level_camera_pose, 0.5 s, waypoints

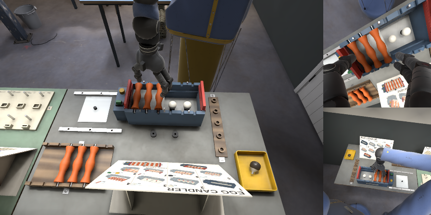R -49 553 484, 0 100 0, 83 0 -55, 107, tips 0 -70 177, 15 59 178, -15 60 178. Base. Camera 1570, -2 83 56, 100 2 0
R488638371500600500583500445107t500500500i500500500m500500500 B500500500

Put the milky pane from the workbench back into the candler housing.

R467639371500600500600500502067t500518500i500475482m500476484
